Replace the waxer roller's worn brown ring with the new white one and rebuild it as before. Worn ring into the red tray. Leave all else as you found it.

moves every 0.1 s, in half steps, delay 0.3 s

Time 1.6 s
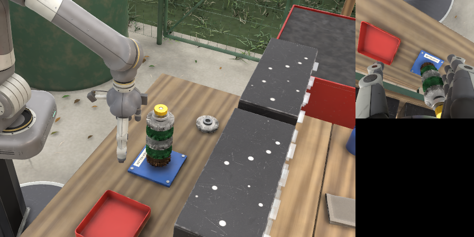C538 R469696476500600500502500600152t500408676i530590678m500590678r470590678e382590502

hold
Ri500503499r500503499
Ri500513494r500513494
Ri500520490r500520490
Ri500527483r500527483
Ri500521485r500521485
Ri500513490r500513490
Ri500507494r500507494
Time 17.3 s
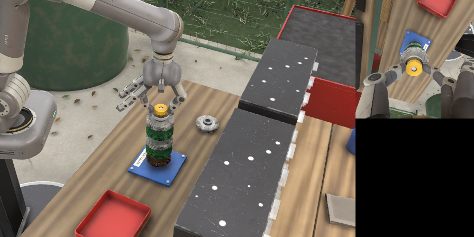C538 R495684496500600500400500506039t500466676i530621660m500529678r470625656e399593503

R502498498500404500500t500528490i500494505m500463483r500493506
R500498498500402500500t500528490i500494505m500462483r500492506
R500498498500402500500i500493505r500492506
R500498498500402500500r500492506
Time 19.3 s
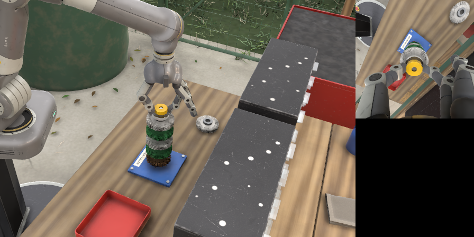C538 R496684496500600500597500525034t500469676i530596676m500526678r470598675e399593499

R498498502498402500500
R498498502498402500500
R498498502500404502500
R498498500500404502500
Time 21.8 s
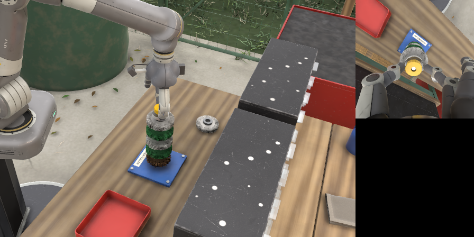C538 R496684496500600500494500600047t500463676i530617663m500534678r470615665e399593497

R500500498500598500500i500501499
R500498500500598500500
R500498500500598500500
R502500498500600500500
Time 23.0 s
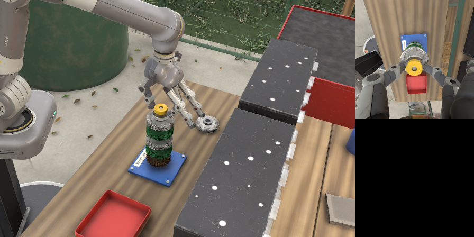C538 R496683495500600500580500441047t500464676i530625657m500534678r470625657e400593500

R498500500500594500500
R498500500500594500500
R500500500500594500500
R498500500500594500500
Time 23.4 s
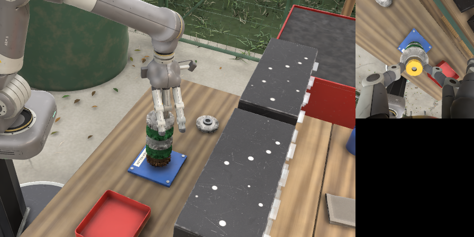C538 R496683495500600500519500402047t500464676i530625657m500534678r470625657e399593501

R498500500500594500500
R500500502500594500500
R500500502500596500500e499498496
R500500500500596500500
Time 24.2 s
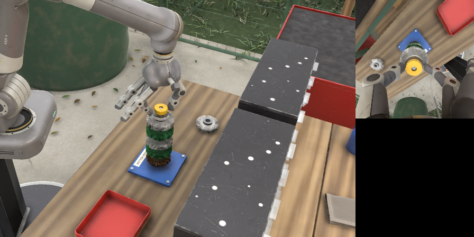C538 R495683495500600500404500471047t500464676i530625657m500534678r470625657e399592502

R500500498
hold
Rm500499500
Rt500505500m500495500
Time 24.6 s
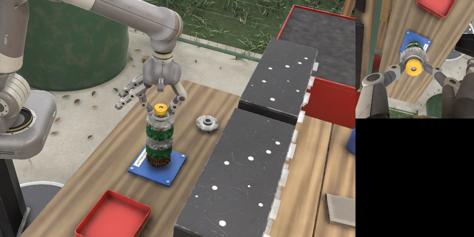C538 R495684496500600500400500508047t500464676i530625657m500534678r470625657e399592503

R500500502500498500500
R500500502500496500500t500501500m500495500
R500500500500496500500t500499500m500495500
R498500500500488500500m500495500
R500500500500476500500t500508498i500498501m500491497r500499501
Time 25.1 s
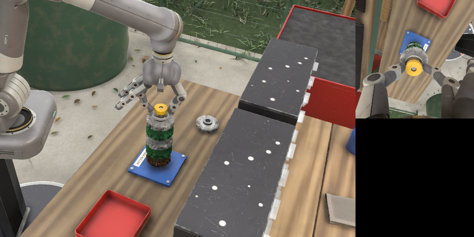C538 R495683496500600500400500507041t500466676i530625657m500530678r470625657e399592503

R500500498500452500500t500519495i500494505m500477491r500493506
R501500496500424500500t500527491i500492506m500465484
R501498496500408500500t500527490i500492506m500463482r500492506
R502498498500402500500t500527490i500492506m500462482r500492506
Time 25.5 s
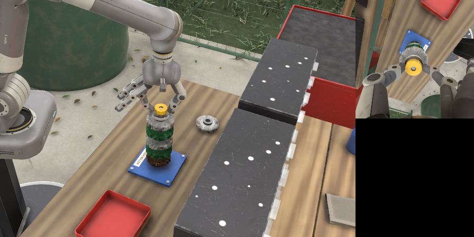C538 R495683496500600500400500496038t500465676i530624657m500527678r470624657e399592503

R502498498500402500500i500492505r500492506
R502498498500402498500i500492505r500492505
R502498498500402498500i500492505r500492505
R502498500500402500500i500494504m500461482r500492505
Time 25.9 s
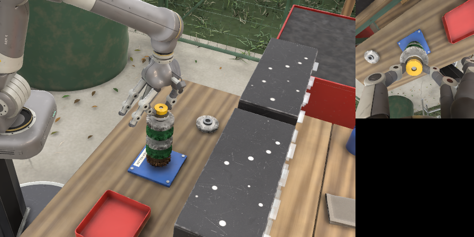C538 R495684495500600500423500436034t500469675i530615664m500526677r470615664e399593502

R504498499500402500500i500494504r500492505
R504498499500402500500i500493504r500492504
R504498501500402500500i500493504
R504498501500402500500i500493504r500496502
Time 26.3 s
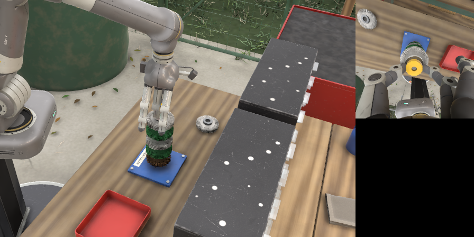C538 R495684495500600500488500401034t500469675i530605670m500526677r470605671e399593501

R502498502500402500500r500497501
R502498504500402500500
R502498504502402500500
R502498504502402500500
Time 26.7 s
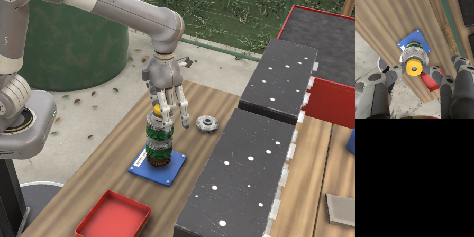C538 R496683495500600500559500419034t500469675i530597675m500526677r470597675e400593501

R501498504500402500500
R501498504500402500500
R501498506500402500500
R499498506500402500500
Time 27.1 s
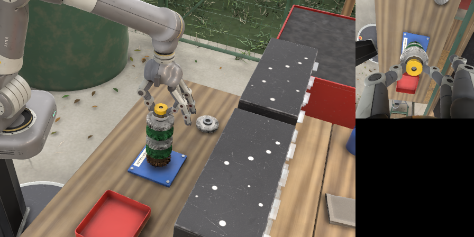C538 R496683495500600500598500481034t500469675i530595677m500526677r470595676e400593500

R499498504500402500500
R497498504500402500500
R497498504500402500500e498502488
R497498504500402500500
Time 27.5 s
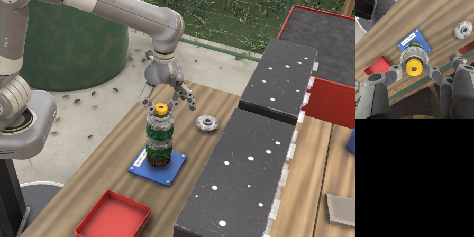C538 R496683495500600500585500553034t500469675i530595677m500526677r470595676e399593499

R496498502500402502500
R496498502498402500500
R496498502500402500500
R494498501500410500500
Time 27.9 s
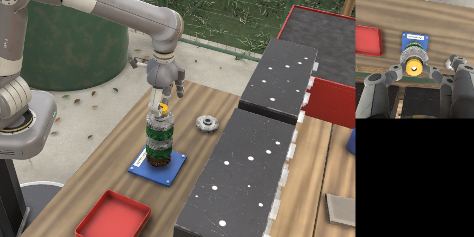C538 R496683496501600500525500597034t500469675i530595677m500526677r470595676e399593497

R496498501500426500500
R496498501498448500500
R496498501498476500500
hold
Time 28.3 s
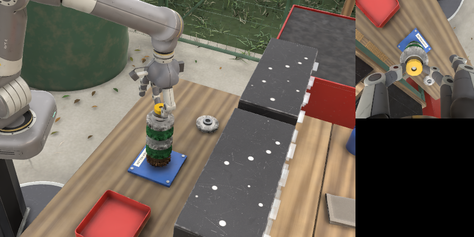C538 R496683496500600500454500589034t500469675i530595677m500526677r470595676e399593496

hold
Rt500516495m500476491
R498498500500504500500t500503499m500495499
Rt500499500m500501500
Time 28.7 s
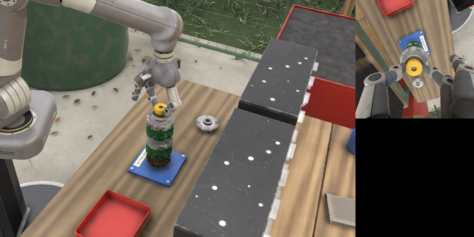C538 R496683496500600500434500575034t500469675i530595677m500526677r470595676e398593496

R498500500500508500500t500498500m500502500
R498500500500524500500t500497500m500503500
R498500500500542500500m500503500
R500500500500566500500t500498500
R502500500500586500500
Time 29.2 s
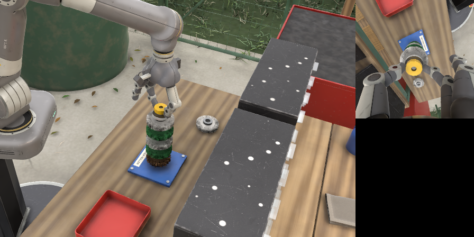C538 R495683496500600500436500577039t500466676i530595677m500528678r470595676e399593496

R502500500500594500500i500507497m500502500r500507497
R500500500500594500500t500501500i500517491m500503500r500518490
R500498500500596500500i500521487r500520488
R502498498500598500500i500518487r500518488
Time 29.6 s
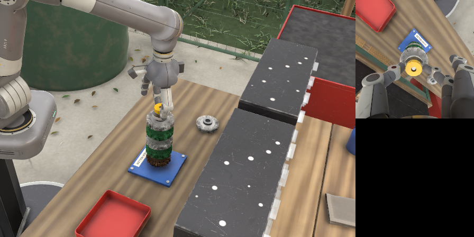C538 R496683496500600500479500598044t500464676i530595677m500531678r470595676e399593497

R502500498502598500500i500511491r500512491
R500500500502598500500i500508493r500508493
R500500500500598500500t500499500i500506495r500505496
R502500498500600500500
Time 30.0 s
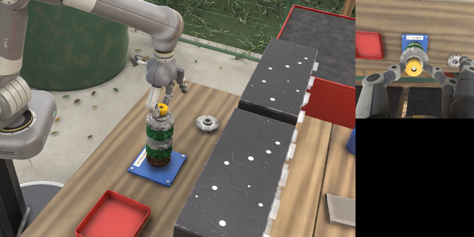C538 R496683496500600499551500586046t500464676i530615665m500534678r470615664e399593498

R500500498500600500500
R500500498500598500500
R500500498500598500500
R500500498500600500500
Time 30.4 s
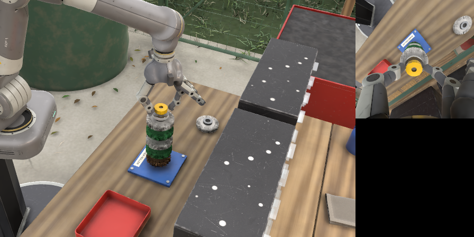C538 R496683496500600500596500527047t500464676i530624657m500534678r470625657e399593499

R498500498500600500500
R498500500500598500500r500500499
R498500500500596500500
R500500500500594500500r500501499
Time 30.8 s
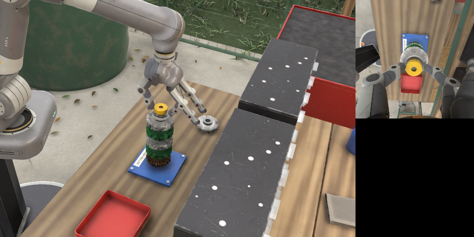C538 R496683495500600500588500453047t500463676i530625657m500534678r470624657e400593500

R498500500500594500500
R498500500500594500500
R498500500500594500500
R498500500500594500500
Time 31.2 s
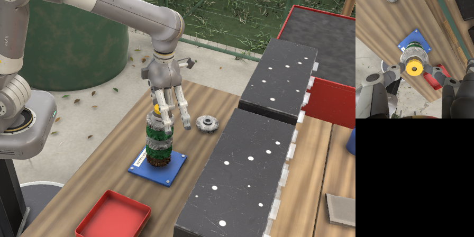C538 R496683495500600500533500406047t500463676i530625657m500534678r470624657e399593501

R500500500500594500500
R500500500500594500500
R500500500500596500500
R498500502500594500500
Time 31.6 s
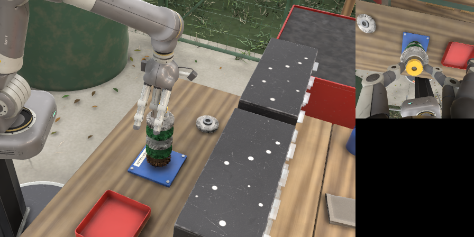C538 R495683495500600500462500408047t500463676i530625657m500534678r470625657e399593502

R498498502500592500500
R500498502500582500500
R500500500498568500500
R500500500498540500500
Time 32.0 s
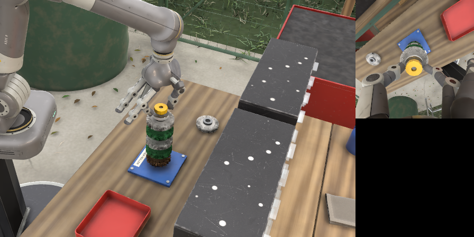C538 R495683495500600500410500457047t500463676i530625657m500534678r470625657e399593503

R500500500500514500500
hold
hold
R500500500500498500500t500504500m500495500
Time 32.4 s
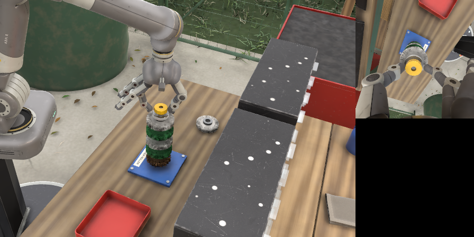C538 R495683496500600500400500505047t500463676i530625657m500534678r470625657e399593504

R500500498500496500500
R500500498500496500500t500504500m500495500
R500500500500494500500t500499500m500495500
R500500500500484500500m500495500
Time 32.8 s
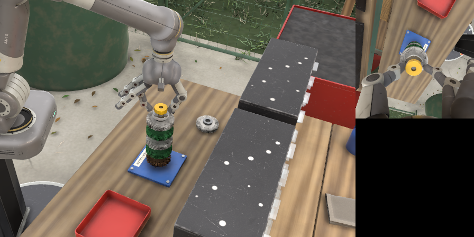C538 R495683496500600500400500506045t500464676i530625657m500533678r470625657e399593504

R500500500500468500500t500501500m500499500
R500500498500440500500t500512497i500496503m500486495r500496503
R502500498500416500500t500522494i500493506m500471488r500493506
R502500498500404500500t500527490i500492506m500462482r500493506e500500488
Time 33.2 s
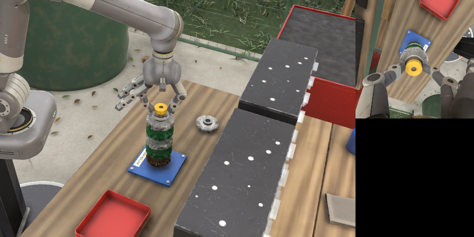C538 R495683496500600500400500499040t500465676i530625657m500528678r470625657e399593504

R500498498500402500500i500492506r500492506
R500498498500402500500t500526491i500492506m500462483r500492506
R502498500500402500500i500492505r500492506
R502498500500402500500i500492505r500492505
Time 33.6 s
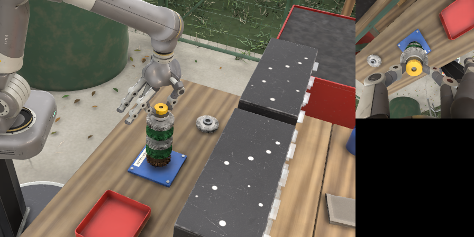C538 R495683495500600500417500444034t500468675i530619662m500526677r470619662e399593502

R500498500500402500500i500492505m500462482r500492505
R500498500500402500500i500492505r500492505
R502498500500402500500i500492504r500492505
R502498500502402500500i500492504r500493503
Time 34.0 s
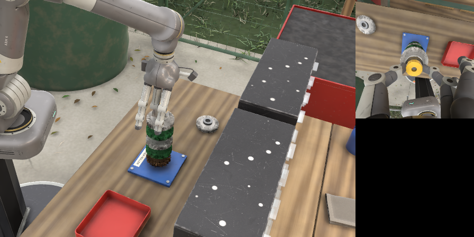C538 R496683495500600500478500403034t500469675i530609668m500526677r470609669e399593501

R502498500502402500500i500493503r500496502
R500498502500402500500r500497501
R500498502500402500500r500496501
R500498502500402500500
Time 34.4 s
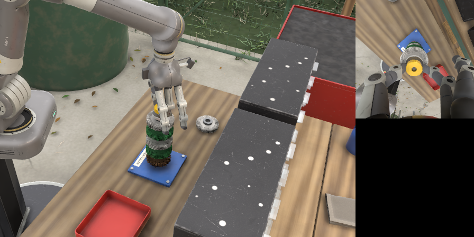C538 R496683495500600500550500414034t500469675i530599674m500526677r470599675e400593500

R500498502500402500500
R500498502500402500500
R500498502500402500500
R500498502500402500500
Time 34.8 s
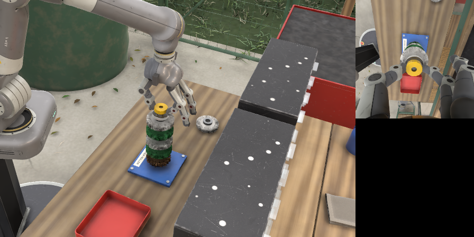C538 R496683495500600500596500472034t500469675i530595676m500526677r470594676e399593500

R498498502500402500500
R498498502500402500500
R498498502500402500500
R498498502500402500500
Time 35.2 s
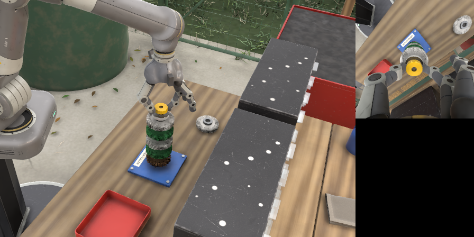C538 R496683496500600500589500545034t500469675i530595676m500526677r470594676e399593499

R498498502498402500500
R498498500498402500500
R498498500500402500500
R498498500500404500500
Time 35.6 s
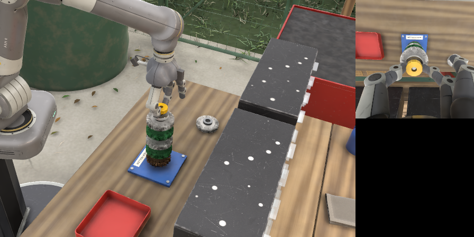C538 R496683496500600500534500594034t500469675i530595676m500526677r470594676e399593498

R498498500500416500500e498500488
R498498500500434500500
R498498500500460500500
R498500500498484500500
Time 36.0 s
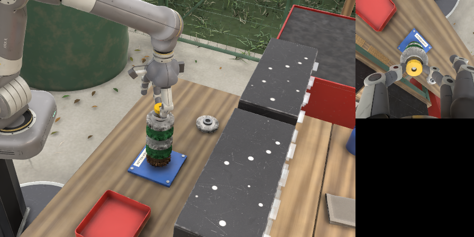C538 R495683496500600500461500592034t500469675i530595676m500526677r470594676e398593497

hold
hold
Rt500517495m500474491
R498498500500504500500t500504499m500493498
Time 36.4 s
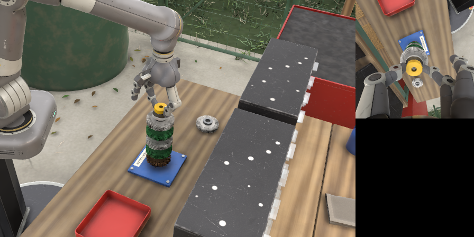C538 R495683496500600500433500574034t500469675i530595676m500526677r470594676e398593496

R500498500500506500500t500499500m500501500
R500500500500508500500t500498500m500502500
R500500500500522500500t500497500m500503500
R500500500500542500500
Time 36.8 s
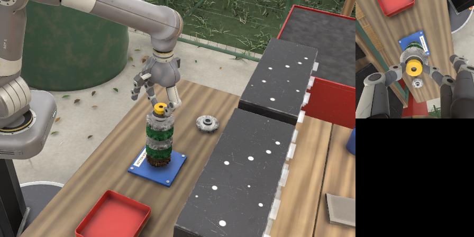C538 R495683496500600500434500575036t500467676i530595676m500526678r470594676e398593496

R500500502500568500500t500497500i500504498m500504500r500504498
R500500502500588500500t500498500
R502500500500596500500t500499500i500509496r500509496
R502500500500598500500t500501500i500517491m500502500r500518491
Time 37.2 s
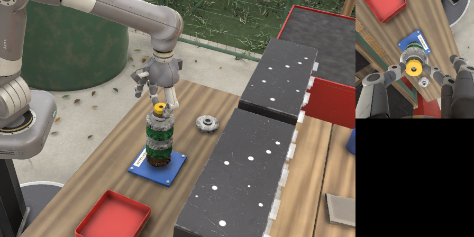C538 R495683496500600500454500589042t500464676i530595676m500530678r470594676e399593496

R502500498500598500500i500519489r500517490
R500498498500598500500i500516489r500515489
R500498500500598500500i500510492r500509492
R502500500500598500500i500506494r500512490
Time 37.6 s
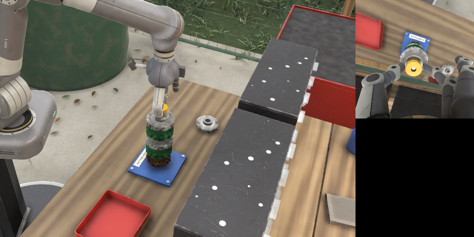C538 R496683496500600500526500597046t500463676i530609669m500533678r470610668e399593497

R502502498500596498500i500504496
R500500498500596498500
R498498498502598500500i500502499r500502498
R500500498502598500500
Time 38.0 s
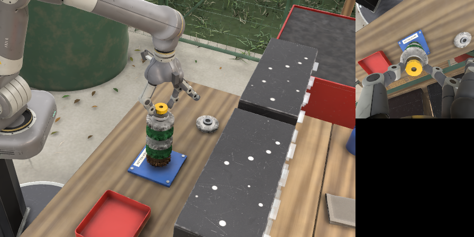C538 R496683496500600500585500553046t500464676i530622659m500534678r470620661e400593498

R500502498500596500500
R500500498500596500500
R500498500500598500500
R500500500500598500500
